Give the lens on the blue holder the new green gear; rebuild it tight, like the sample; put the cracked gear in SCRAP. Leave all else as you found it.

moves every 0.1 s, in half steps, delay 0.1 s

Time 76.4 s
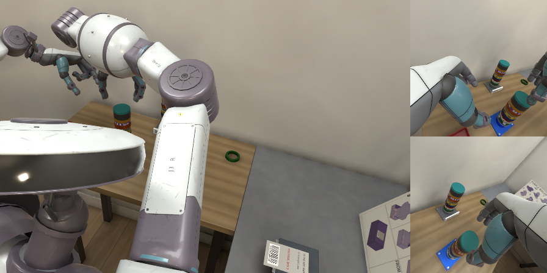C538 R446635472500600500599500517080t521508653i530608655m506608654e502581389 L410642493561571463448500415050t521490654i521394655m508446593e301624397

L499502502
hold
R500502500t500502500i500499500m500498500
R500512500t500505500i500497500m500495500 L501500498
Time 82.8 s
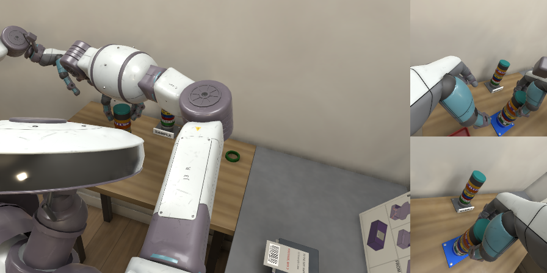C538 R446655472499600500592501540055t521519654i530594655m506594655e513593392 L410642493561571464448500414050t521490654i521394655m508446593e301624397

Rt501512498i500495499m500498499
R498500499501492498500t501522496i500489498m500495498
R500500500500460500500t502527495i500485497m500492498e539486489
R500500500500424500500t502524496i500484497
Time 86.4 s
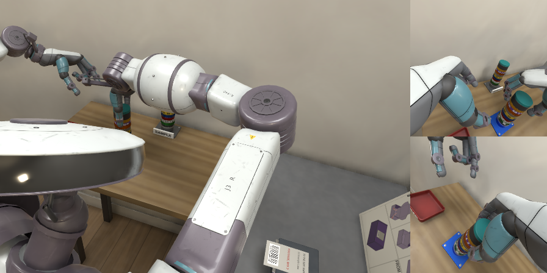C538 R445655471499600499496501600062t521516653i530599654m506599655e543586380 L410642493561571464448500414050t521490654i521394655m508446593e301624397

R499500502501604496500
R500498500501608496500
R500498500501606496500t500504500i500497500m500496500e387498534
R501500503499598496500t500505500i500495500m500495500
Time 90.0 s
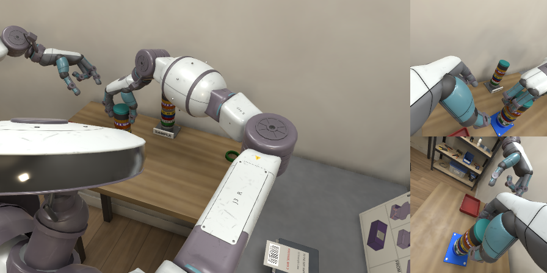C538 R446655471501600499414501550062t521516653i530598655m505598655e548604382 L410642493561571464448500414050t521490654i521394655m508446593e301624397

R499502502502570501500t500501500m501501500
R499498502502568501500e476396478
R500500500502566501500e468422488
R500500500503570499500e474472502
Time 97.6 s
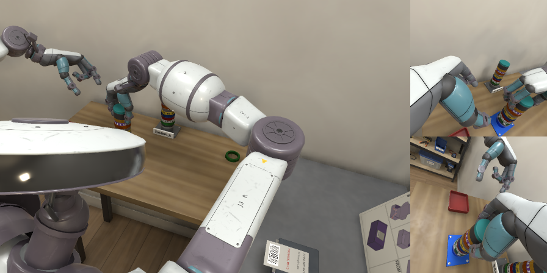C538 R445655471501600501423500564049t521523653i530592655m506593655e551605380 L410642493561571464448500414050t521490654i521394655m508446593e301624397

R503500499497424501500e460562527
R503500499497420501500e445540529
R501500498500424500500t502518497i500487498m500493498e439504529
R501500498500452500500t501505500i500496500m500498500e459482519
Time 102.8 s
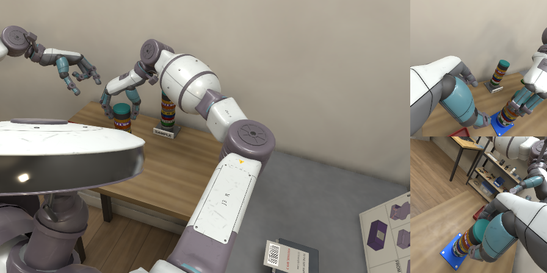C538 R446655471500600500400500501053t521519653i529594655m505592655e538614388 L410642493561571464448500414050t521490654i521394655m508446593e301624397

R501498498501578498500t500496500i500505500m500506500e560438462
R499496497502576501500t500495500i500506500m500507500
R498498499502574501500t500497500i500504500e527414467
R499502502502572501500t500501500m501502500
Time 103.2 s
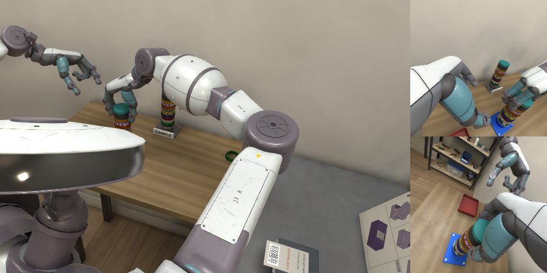C538 R446654471501600499415501552063t521515653i529599655m505599655e548602382 L410642493561571464448500414050t521490654i521394655m508446593e301623397

R501500503502570501500e489398474
R500498500502568501500t500501500
R501498498502568501500e468428488
R500500500502570501500e474474502
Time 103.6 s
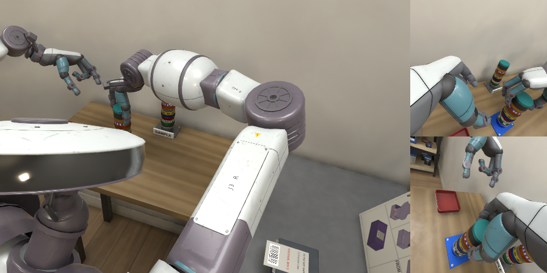C538 R445654471500600499452501588062t521517653i529599655m506600655e546582376 L410642493561571464448500414050t521490654i521394655m508446593e301624397

R501502503501572498500e478516518
R501502504501578498500e472542531
R499500504501590498500e451538537
R499498502501600496500e426530542
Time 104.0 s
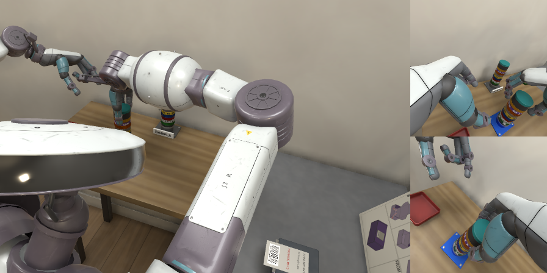C538 R446654472499600499507501600063t521517653i529599655m506600655e541583379 L410642493561571464448500414050t521490654i521394655m508446593e301624397

R497496501501606496500e407524542
R497498501501606496500t500502500i500498500m500498500
R500500500499600496500t500505500i500495500m500495500e394506530
R502498501499586496500m500495500
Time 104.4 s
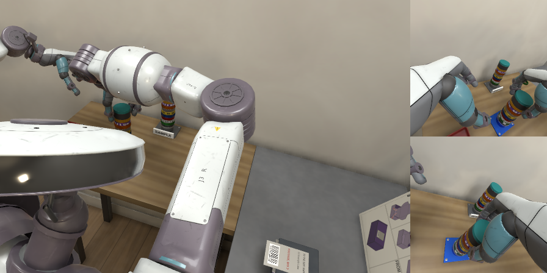C538 R446654472498600500574502567061t521517653i529598655m506598655e524588388 L410642493561571464448500414050t521490654i521394655m508446593e301624397

R500498500499552496500t500504500i500495500m500495500
Rt500499500i500495500m500495500
Rt500503500i500498500m500498500
R503500499501500498500t501513498i500493498m500496498
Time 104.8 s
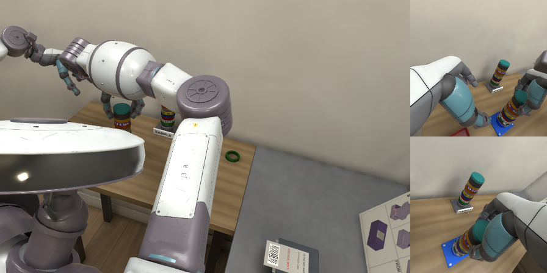C538 R446654472499600499592501540053t521519653i530593655m506593655e511590391 L410642493561571464448500414050t521490654i521394655m508446593e301624397

R501500498501494498500t502524496i500487498m500494498
R500500500500464500500t502526495i500485497m500493498e535486490
R500500500500428500500t501527495i500483497m500491498
R501500498501404503500t502526495e607524481
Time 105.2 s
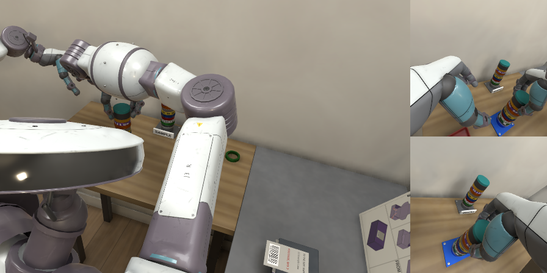C538 R446654472500600499582500557049t521523653i530592654m506592654e514589390 L410642493561571464448500414050t521490654i521394655m508446593e301624397

R501498498499394502500
R503498499499392502500
R501498498501394503500e602538469
R501498498501402504500
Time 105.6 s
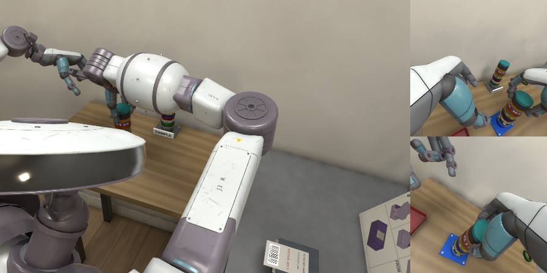C538 R445654472502600499519500598049t522523653i530592655m506592654e536594385 L410642493561571464448500414050t521490654i521394655m508446593e301624397

R503498499499412504500
R503498499499418504500e546554487
R501498498499422504500
R503498499499424504500e518542497
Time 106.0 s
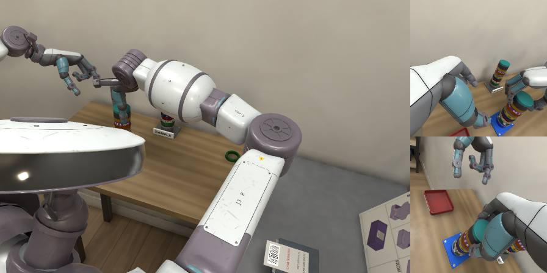C538 R446653471501600500455501589049t522523653i530592655m505592654e549604381 L410642493561571464448500414050t521490654i521394655m508446593e301623397

R503498499499426504500
R501496498499426502500e485548514
R500496500497424501500
R502496501497422501500e457542524
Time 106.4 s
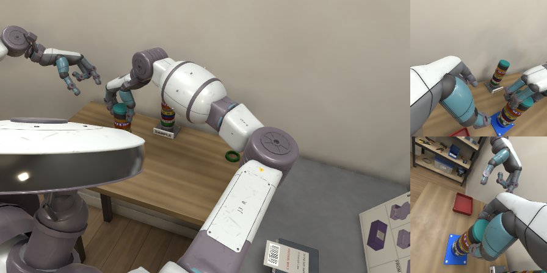C538 R446653471501600501415500552049t521523653i531592655m505592655e550614382 L410642493561571464448500414050t521490654i521394655m508446593e301624397

R503498499499418502500e448504526
R501496498500426500500e442472526
R500496500498458499500
hold
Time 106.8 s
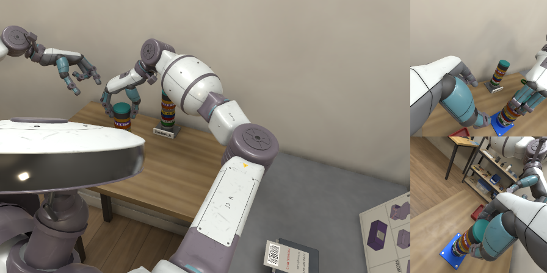C538 R446653471499600501400499500049t521523653i531592655m505592654e540616387 L410642493561571464448500414050t521490654i521394655m508446593e301624397

Re498492499
R500500500500500500500
hold
hold
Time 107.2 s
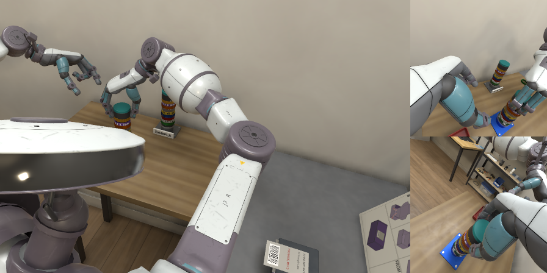C538 R446653471499600500400499498049t521523653i531592655m505592654e538615388 L410642493561571464448500414050t521490654i521394655m508446593e301623397

R500486500e497478501
R501472498e499454497
R505458497501504498500e504456493
R516456497501512498500e516464488
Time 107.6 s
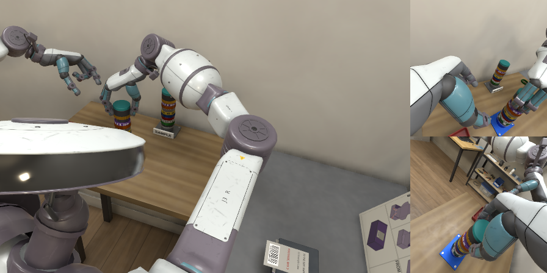C538 R446649471500600500400500498049t521523653i531592655m505592654e538610387 L410642493561571464448500414050t521490654i521394655m508446593e301624397

R542472494500528500500e552484474
R569490494499546502500
R591512491499562502500
R593524489500572500500
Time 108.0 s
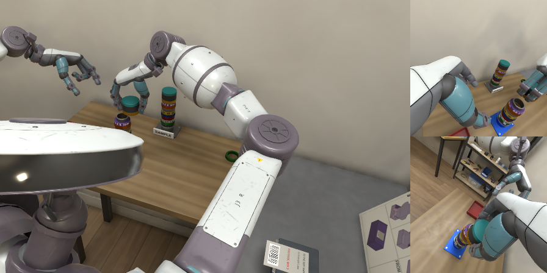C538 R457645470500600500403500524049t521523653i531592655m505592654e548605382 L410642493561571464448500414050t521490654i521394655m508446593e301624397

R574550490500576500500e584460432
R552570493502574501500e557454446
R537580495502570501500e534450458
R531582495500566500500
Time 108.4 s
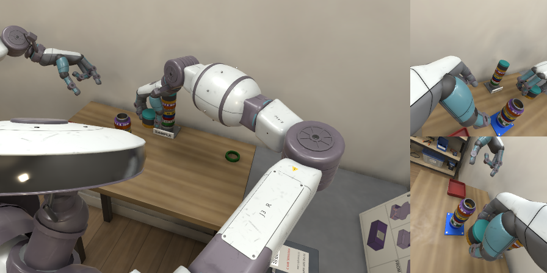C538 R472656468500600500431500572049t521523653i531592655m505592654e566597368 L410642493561571464448500414050t521490654i521394655m508446593e301624397

R530580497501562498500e500476492
R528580496501562498500t503526494i498482496m501491498e510534503
R528582496501562498500e518584510 Le499498502
R521578500503546499500e508580513
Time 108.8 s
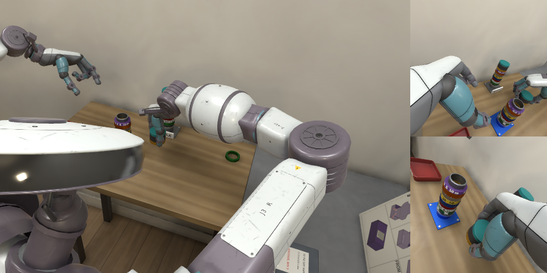C538 R478674467499600499471501596049t521523653i530592655m505592655e569595365 L410642493561571464448500414050t521490654i521394655m508446593e301624397

R512570502503526499500e501554511
R502556501501510498500e495534511
R499546497e498526506
R500532500e499518504
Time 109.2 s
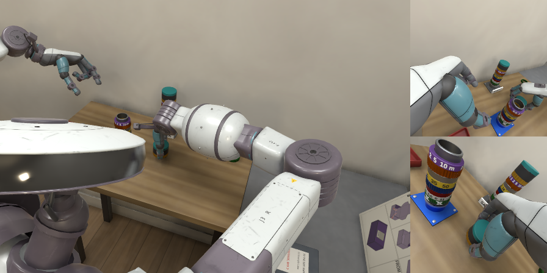C538 R480688467500600500488500599049t522523653i529592655m505592655e570608367 L410642493561571464448500414050t521490654i521394655m508446593e301624397

R500520500e499510502
hold
hold
hold
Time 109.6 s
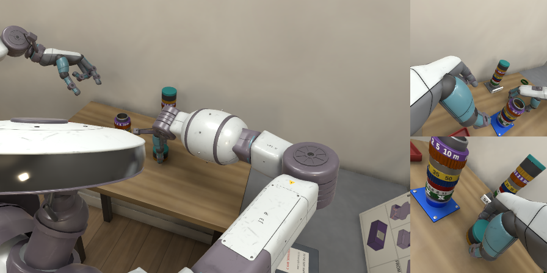C538 R481691467500600500488500599049t522523653i529592655m505592655e570611368 L410642493561571464448500414050t521490654i521394655m508446593e301623397

R500502500500502500500t501513498i500491499m501495499
Rt500501500i500499500m500499500
Rt500499500i500501500m500501500
R500500500
R500488500i500501500m500501500
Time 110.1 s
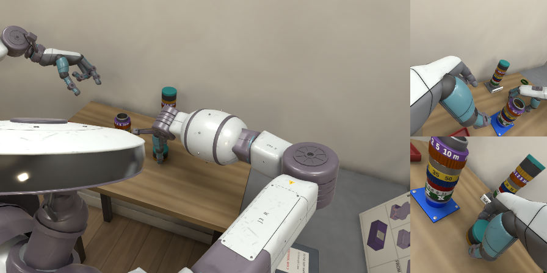C538 R480691467500600500489500599052t521521653i530594655m505593655e570611368 L410642493561571464448500414050t521490654i521394655m508446593e301623397

R500468500t500499500m500501500
R500438500t500495500i499505500m500505500e500460494
R500414500t500492500i500509500m500509500e499446491
R500400500t500490500i500511500m500510500e499444489
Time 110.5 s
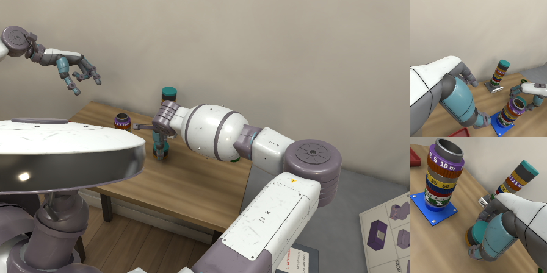C538 R480684467500600500489500599056t521519653i530596655m505595655e570607367 L410642493561571464448500414050t521490654i521394655m508446593e301624397

R500396500m501508500e497446489 Le500498500
R495398503498498499500i500503500e492446491
R482400503t500499500e484448497
R458410506500494500500e470454509
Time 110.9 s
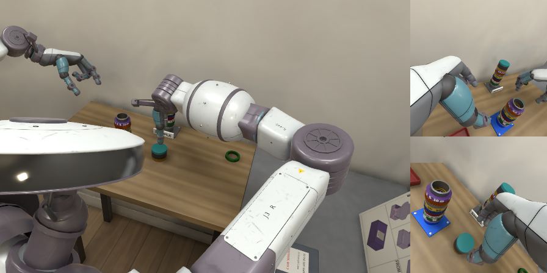C538 R480662467500600500489500599076t521510653i530606655m506606655e570595365 L410642493561571464448500414050t521490654i521394655m508446593e301623397

R432426508500492500500e455464524
R412450512500490500500e443474535
R403472514500488500500e435482541
R402484513500488500500
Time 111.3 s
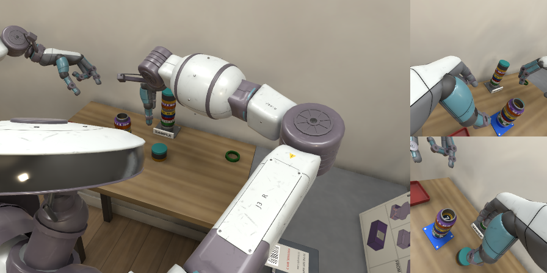C538 R467646468500600500483500599077t521509653i530606655m506607655e561587369 L410642493561571464448500414050t521490654i521394655m508446593e301623397

R408490513500490500500
R432494510502492501500
R458496506502494501500
R483498501
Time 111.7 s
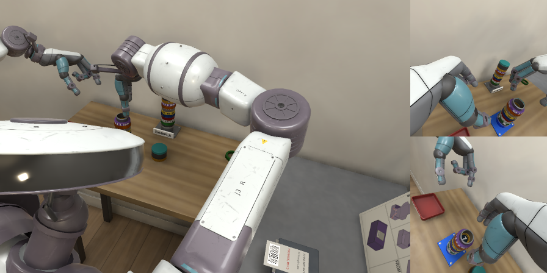C538 R448643471500600500475501597077t521509653i530606655m506607655e547586377 L410642493561571464448500414050t521490654i521394655m508446593e301624397

hold
R500500500
hold
hold
